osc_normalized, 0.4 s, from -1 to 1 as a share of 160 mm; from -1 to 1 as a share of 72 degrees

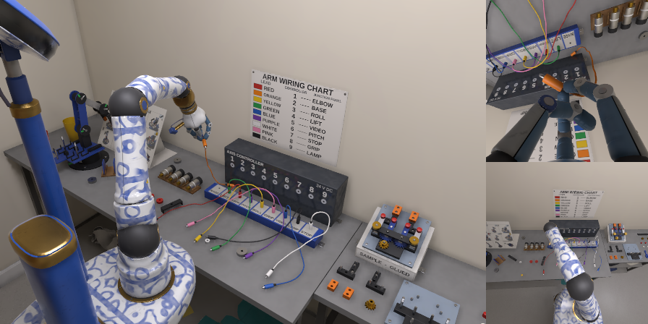R 552 230 1144, 39 -1 -92, 64 72 27, 14, tips 0 28 101, 8 -2 142, -8 -1 142. Base. Camera -372 -681 1841, 67 52 -53, 62 -79 1

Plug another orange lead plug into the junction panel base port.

[0.528, -0.040, 0.241, -0.055, -0.107, 0.104, 0.80, 0.000, 0.000, 0.000, 0.000, 0.000, 0.000, 0.000, 0.000, 0.000, 0.000, 0.000, 0.000]
